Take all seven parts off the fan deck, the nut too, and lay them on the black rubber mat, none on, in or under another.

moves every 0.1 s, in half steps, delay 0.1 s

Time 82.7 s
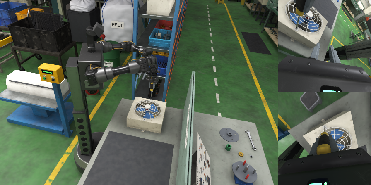C537 R541779642500600500576500435029e513690590 L515773673470554421410457505030e481727759

R498500502500624500500e500498504
R498500502500622500500e500500502
R500500502500624500500e500500502
R498500500500624500500e500502502
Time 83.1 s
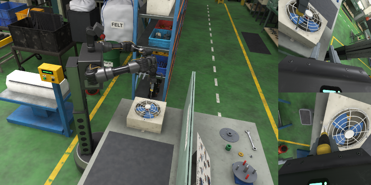C537 R540779642500600500490500400029e513689590 L515773673470554421410457505030e481727759

R498500502500624500500e500500504
R498500502500622500500e500500502
R500498502500624500500e500500504
R500500502500624500500e500502504
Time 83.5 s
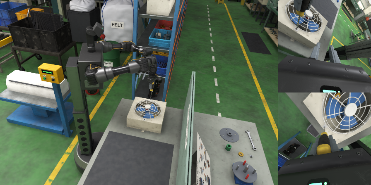C537 R540779642500600500425500434029e513690591 L515773673470554421410457505030e481727759

R500500502500622500500e500502504
R502500500500622500500e500500504
R502500500502624500500e500500500
R502498500502622500500e500500500
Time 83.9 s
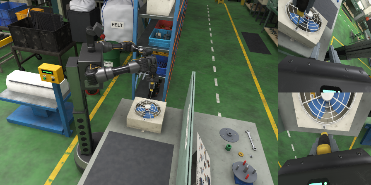C537 R541779643500600500401500513029e513690591 L515773673470554421410457505030e481727759

R500498500500616500500e498494500
R500498500500576500500
R500500500500532500500
hold
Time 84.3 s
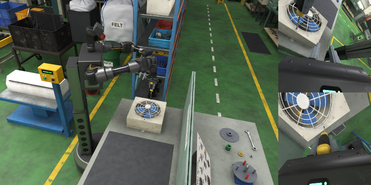C537 R541779643500600500423500564029e513689592 L515773673470554421410457505030e481727759

hold
R498500500500500500500
hold
hold
R500502496
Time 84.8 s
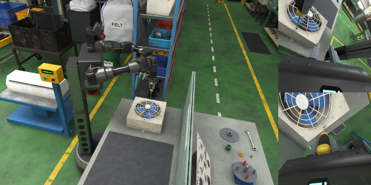C537 R541779643500600500423500564029e513690591 L515773673470554421410457505030e481727759

R501504494
R501512494
R500516498500492500500
R500514500500454500500e497492508
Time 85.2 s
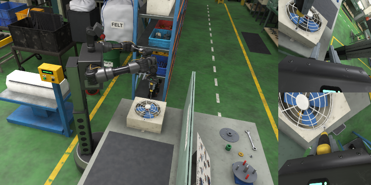C537 R541781642500600500422500562029e513691591 L515773673470554421410457505030e481727759

R498510500500410500500e493476509
R498510500500382500500
R500510500498374500500
R500510500498374502500
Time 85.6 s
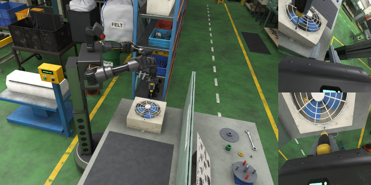C537 R541781642501600500400501496029e512685593 L515773673470554421410457505030e481727759

R500510500500376502500
R498510500500376500500
R498510500500374500500e498496504
R498510498500376500500e504510496
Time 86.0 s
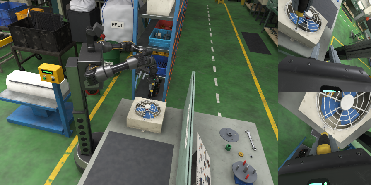C537 R541781642501600500437500422029e510681595 L515773673470554421410457505030e481727759

R500510498500376502500e505510495
R500510498500376502500e502506498
R500510498500374500500e502506498
R498510498500374500500e502506498
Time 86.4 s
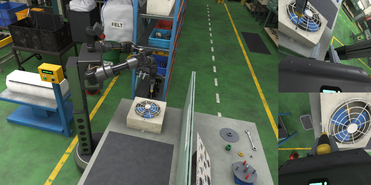C537 R541780642500600500517500402029e510682594 L515773673470554421410457505030e481727759

R500510498500374502500e500502500
R500510498500374502500e500502502
R500510498500374502500e502508498
R500510498500376500500e504510498
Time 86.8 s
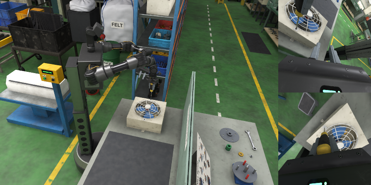C537 R541780642500600500586500449029e510681594 L515773673470554421410457505030e481727759

R500510500500376500500e502506502
R500510500500374502500e502506502
R502510500500376502500e502508502
R502510500500374502500e502508500
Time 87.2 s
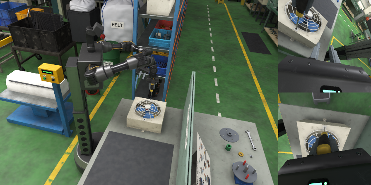C537 R541780642500600500595500532029e510681594 L515773673470554421410457505030e481727759

R500510500500384500500e502506500
R500510500500422500500e502506500
R500510500500466500500
hold
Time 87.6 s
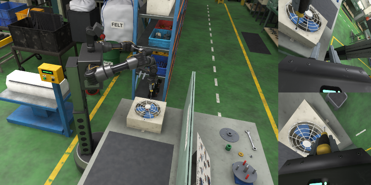C537 R541780642501600500564499577029e510681595 L515773673470554421410457505030e481727759

hold
R500500498
R500492498500508502500
R500490498500548502500
R498492500500592500500
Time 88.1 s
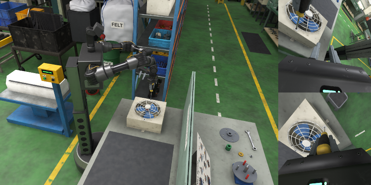C537 R541780642500600500567500574029e510681594 L515773673470554421410457505030e481727759

R498496500500616500500
R498498500500620500500
R500500498500622500500
R498500500500624500500
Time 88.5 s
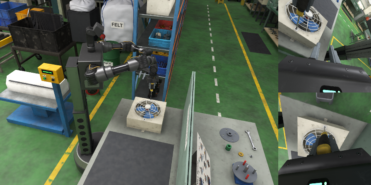C537 R541779642500600500600500504029e512687591 L515773673470554421410457505030e481727759

R498500500500622500500e505518493
R498500500500622500500e502510498
R498500500500622500500e500500498
R498500502500624500500e500500502
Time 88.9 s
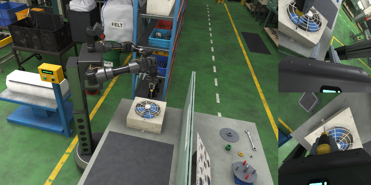C537 R541779642500600500569500427029e513690590 L515773673470554421410457505030e481727759

R498500502500624500500e500500502
R500500502500624500500e500500502
R500500500500622500500e502506500
R500500500500624500500e500500502
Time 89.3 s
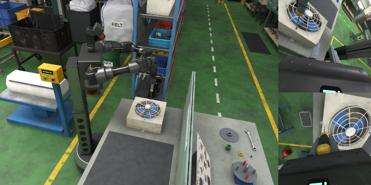C537 R541779642500600500490500400029e513690590 L515773673470554421410457505030e481727759

R500500500500624500500e500500504
R500498500500624500500e500500504
R500498502500622500500e500500502
R500500500500622500500e500500502
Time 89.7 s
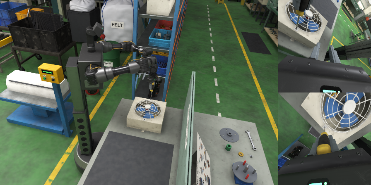C537 R541779642500600500418500442029e513690591 L515773673470554421410457505030e481727759

R500500500500624500500e500500504
R500500500500624500500e500502502
R500500500500624500500e500504498
R500500500502616500500
